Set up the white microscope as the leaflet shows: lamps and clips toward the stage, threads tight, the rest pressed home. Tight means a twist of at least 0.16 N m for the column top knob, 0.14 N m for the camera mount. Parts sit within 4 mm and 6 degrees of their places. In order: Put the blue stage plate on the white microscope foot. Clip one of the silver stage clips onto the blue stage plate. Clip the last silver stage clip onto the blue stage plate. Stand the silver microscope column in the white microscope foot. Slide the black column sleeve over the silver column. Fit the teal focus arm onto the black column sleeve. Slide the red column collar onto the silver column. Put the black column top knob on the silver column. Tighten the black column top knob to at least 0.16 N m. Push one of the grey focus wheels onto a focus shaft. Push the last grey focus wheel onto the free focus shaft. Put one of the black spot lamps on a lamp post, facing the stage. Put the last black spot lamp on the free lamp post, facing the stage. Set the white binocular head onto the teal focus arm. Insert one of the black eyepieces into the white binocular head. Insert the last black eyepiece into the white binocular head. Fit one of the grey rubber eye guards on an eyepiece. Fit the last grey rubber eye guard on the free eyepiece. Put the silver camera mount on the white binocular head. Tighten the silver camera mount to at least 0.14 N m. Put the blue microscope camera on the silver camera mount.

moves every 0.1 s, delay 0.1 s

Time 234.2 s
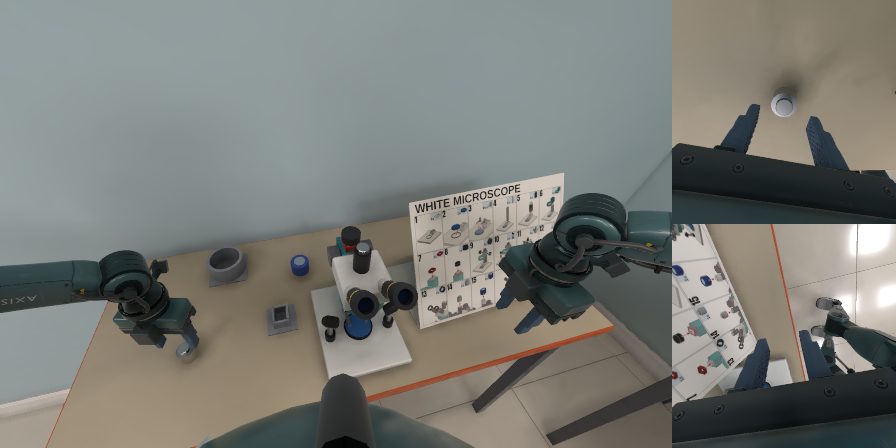C541 R576610314500600500524500403036e628537263 L420637317500600500600500498057e372544273

hold
hold
L501509500
L501518500500500500496
L501523500
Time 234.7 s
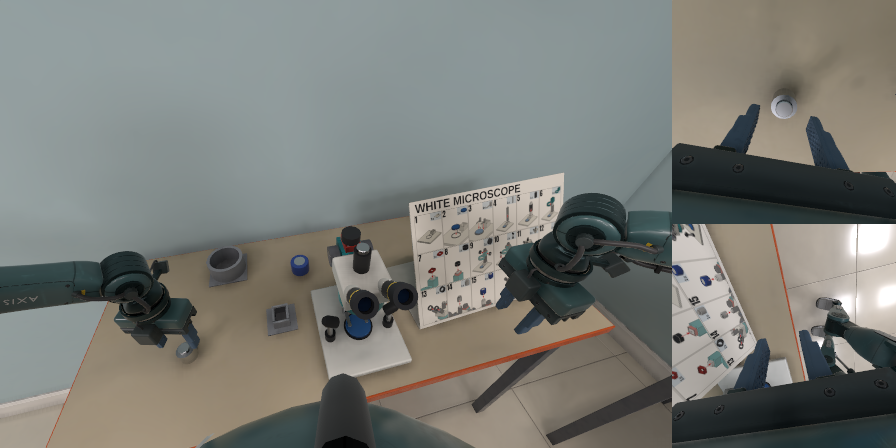C541 R576610314500600500524500403036e628537263 L420638318500600501600500498057e372544274

L500524500500500500497
L500522499
L500517500
L500510500
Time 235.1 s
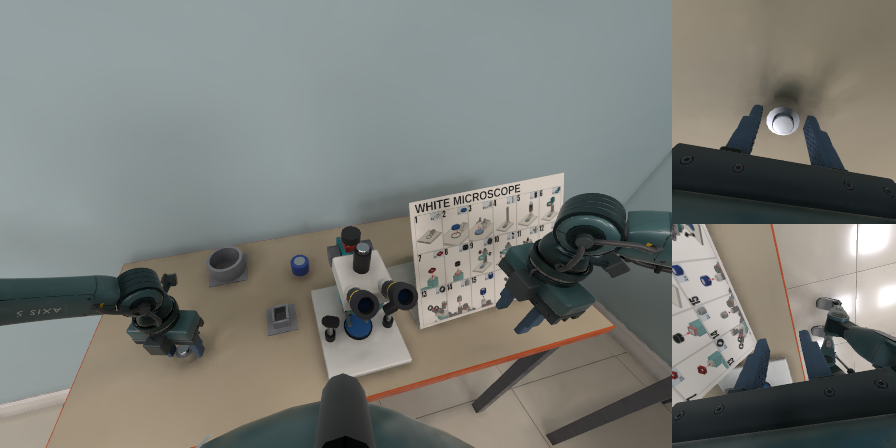C541 R576610314500600500524500403036e628537263 L420648318500600500600500498050e375548277

hold
hold
L500500500500500500460
L500500500500500500460
